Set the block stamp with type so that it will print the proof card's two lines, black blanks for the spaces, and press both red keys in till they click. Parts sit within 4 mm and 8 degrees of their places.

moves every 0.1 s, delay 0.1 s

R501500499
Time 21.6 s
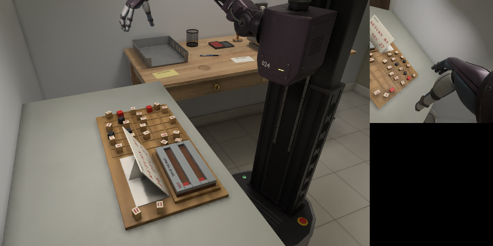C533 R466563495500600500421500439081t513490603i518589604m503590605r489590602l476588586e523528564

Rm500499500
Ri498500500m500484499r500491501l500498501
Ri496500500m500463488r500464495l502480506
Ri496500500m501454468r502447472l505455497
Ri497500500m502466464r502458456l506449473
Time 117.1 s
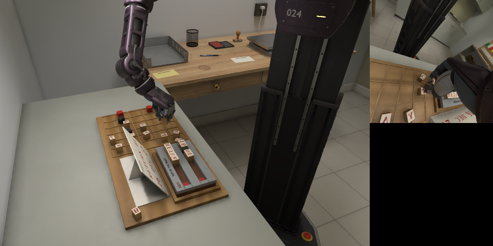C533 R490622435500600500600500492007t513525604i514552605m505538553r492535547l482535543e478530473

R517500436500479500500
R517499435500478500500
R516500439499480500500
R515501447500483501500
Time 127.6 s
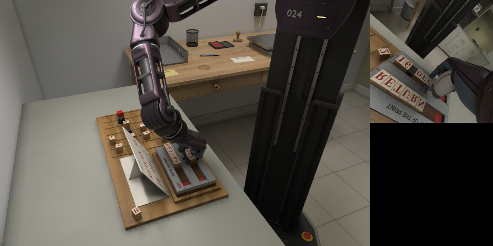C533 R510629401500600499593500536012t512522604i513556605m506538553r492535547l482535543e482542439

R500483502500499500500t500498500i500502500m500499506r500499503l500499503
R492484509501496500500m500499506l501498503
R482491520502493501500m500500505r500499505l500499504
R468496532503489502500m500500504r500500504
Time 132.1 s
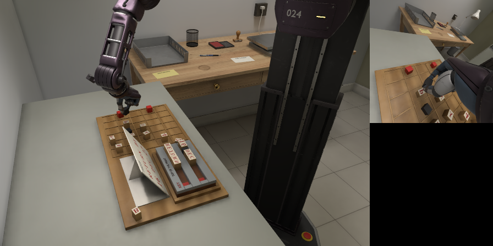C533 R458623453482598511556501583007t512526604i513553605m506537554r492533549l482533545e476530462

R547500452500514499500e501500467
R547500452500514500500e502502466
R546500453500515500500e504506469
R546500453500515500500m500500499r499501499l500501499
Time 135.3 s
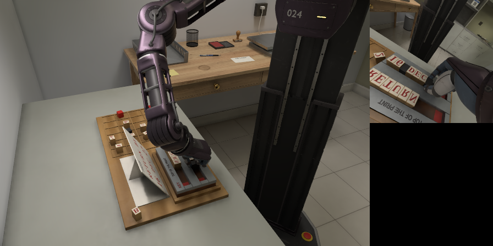C533 R512631397493598519593500536007t513526604i513553605m506538552r491536547l482535543e489544426

R501500500
hold
hold
Rt501508498i501492498
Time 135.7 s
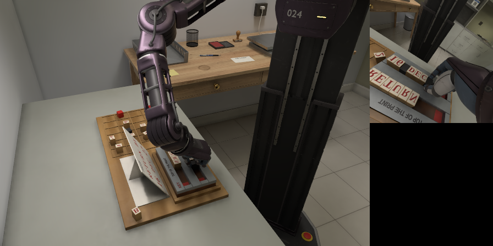C533 R512631397493598519593500536007t513526604i513553605m506538552r491536547l482535543e489544425

Rt499500500i500499500
Rt500498500i500502500
Rt500496500i500504500
R501499500
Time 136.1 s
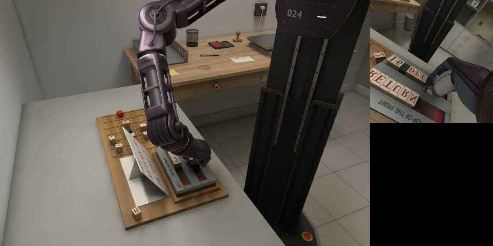C533 R512631397493598519593500536010t513524604i513556605m506538552r491536547l482535543e489544425

R501496500
R501488500t500497500m500500501r500500501l500500501
R500482502499501500500m500499505r500500503
R497482510497504499500i500501500m499500506r500499503l500498504e485484518
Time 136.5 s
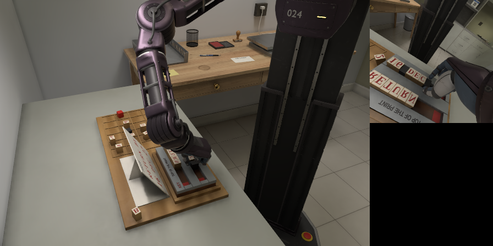C533 R512627397493598519593500536014t513521604i513558605m506537554r491535548l482535544e487542427

R493487522493509498500m499500505r500498505l500499503e479484534
R488493536488515497500r500499504l501498503
R484497547484519496500m500500502r500500504l501499503
R482499553482521497500m500500502r500500502
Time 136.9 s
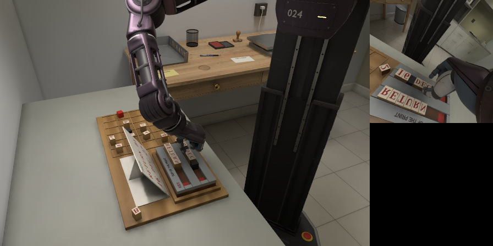C533 R507624409499600505598500519016t513520604i513559605m505537559r492534554l482533548e478535447

R483500552482521498500r500500502
R486504546484519499500m500500502l500500501
R488508539487516500500
R492508526491511500500m500500502
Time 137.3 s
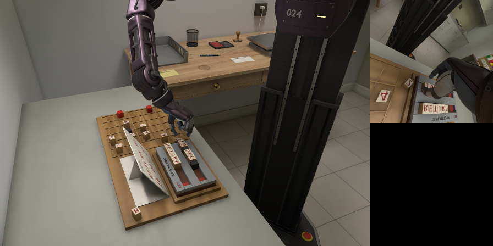C533 R502625427499599484600500493016t513520604i513559605m505537561r492534555l482532550e478531475

R495505514495506500500
hold
hold
R501500499
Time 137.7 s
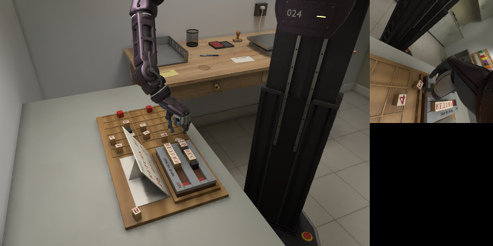C533 R500626430498598479599500488015t513520604i513559605m505537562r492534555l482532550e479531479

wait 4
R501500499
hold
hold
hold
R502507499
R502514499500501501500
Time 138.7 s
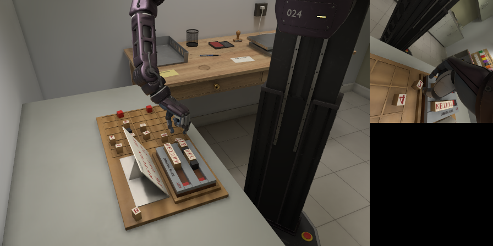C533 R500627430498598479599500488015t513520604i513559605m505537562r492534555l482532550e479531479

R501519499
R500518499
R501515500
R501510500t499504500i500495500
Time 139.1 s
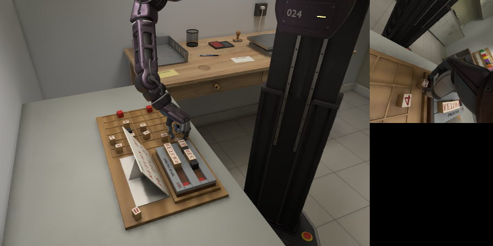C533 R500634430497598479599500487016t513520604i513559605m505537562r492534555l482532550e480536476

R501506500
Ri500495500
Rt500503500i500495500
Rt500503500
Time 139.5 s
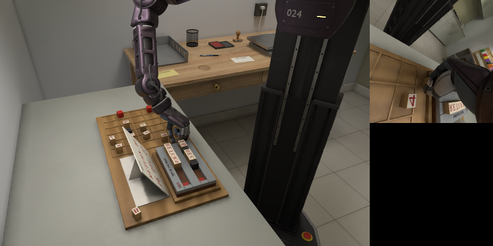C533 R500636430497598479599500487010t512523604i513555606m505537562r492534555l482532550e480537475

Ri501496499
Rt501509497i502490496m500500498r500500498l500501499
Rt502516495i503484494m500500497l501500498
R501498499t502517494i502484494r500500497l501500498
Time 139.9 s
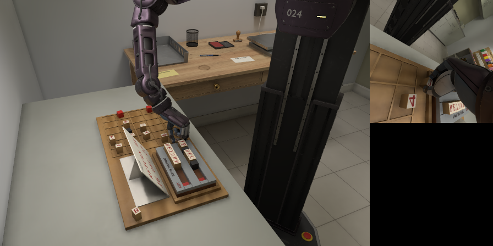C533 R500636430497598479599500487008t512524604i513552605m505537561r492534554l482533549e480537475

R501493500t502517494i502484494m500500497l501500498
R501482500r500500498l501500498
R501468500m500500497r500500498l500500498
R503464494500497500500r500500498l500500498
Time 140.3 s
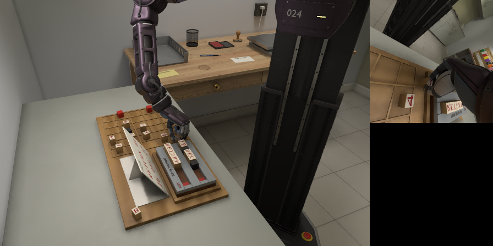C533 R500632430497598479599501487007t513525604i513552605m505537558r492534552l483533547e479533478

R507470483500493500500
R512483468500488499500m500500498r500500498l500501498
R517492454500483499500
R519498445500479500500e496514443
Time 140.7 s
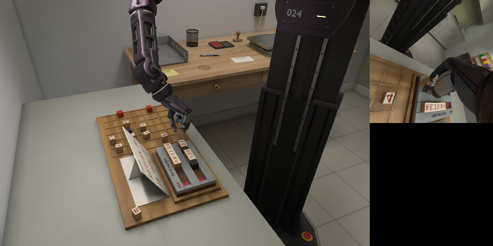C533 R503622422500598479600500498007t513525604i513552605m505537556r492534549l482533544e478532472

R521500442500478500500m500500498r500501498l500501499e500514435
R520501446500479500500
R519501454500482500500
R515501465500486500500
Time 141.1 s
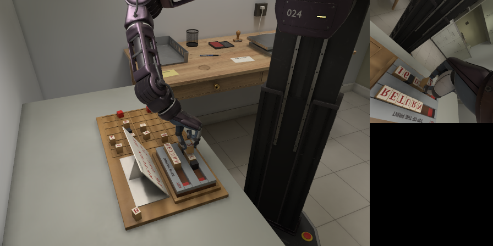C533 R511622400506598480596500527007t513525604i513552605m505537553r492535548l482534543e479537448

R509502479500492501500m500501499r500501499l500501500
R504502490499496501500
hold
hold
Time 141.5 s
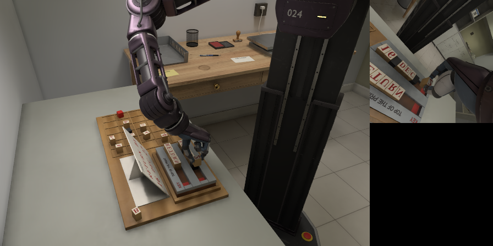C533 R513623393507598480593500537008t513525604i513552605m505538553r492535547l482535543e481539441

hold
hold
R502506500501500500500
R503513501501499499500
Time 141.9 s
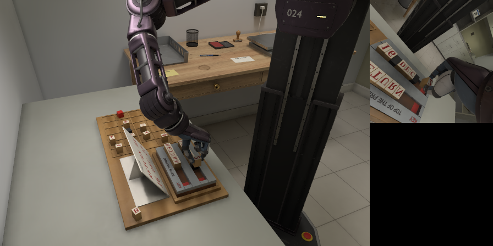C533 R513623393507598480593500537008t513525604i513552605m505538552r492536547l482535543e481539441

R503517502
R502516502
R500511502
R500506502
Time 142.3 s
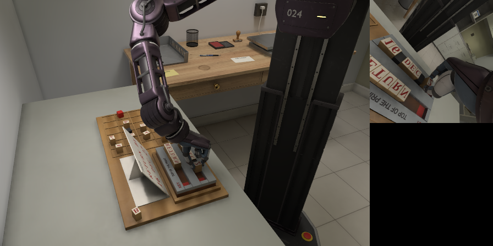C533 R514629393509598481593499538008t513525604i513552605m505538552r492536547l482535543e483543439

R501502502
hold
R501500501
hold
